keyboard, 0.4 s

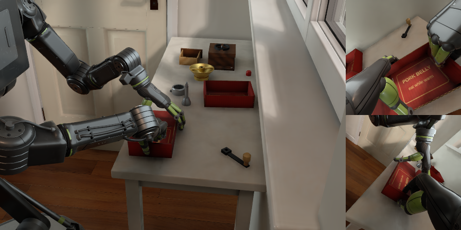R -71 635 913, 2 98 19, 10 -19 98, 0, tips 16 38 123, 16 60 125, 7 45 64, -10 43 57, -22 42 51. L -53 638 1034, -9 98 -15, -99 -7 12, 96, tips 16 35 108, 21 -126 111, 4 -127 112, -13 -125 109, -28 -119 90. Base. Camera 663, 0 50 87, 100 0 0

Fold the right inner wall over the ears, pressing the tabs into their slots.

R> r1 s1 i13 l1 thumb 0 1 0 middle 0 0 -1 ring 0 0 -1
